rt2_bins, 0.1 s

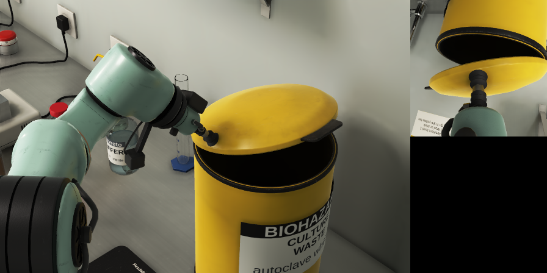R 816 267 404, 64 -25 -73, 1 95 -33, 0. Camera 224 -354 1053, 54 59 -60, 74 -68 0

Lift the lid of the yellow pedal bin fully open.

0 128 132 134 114 128 128 255
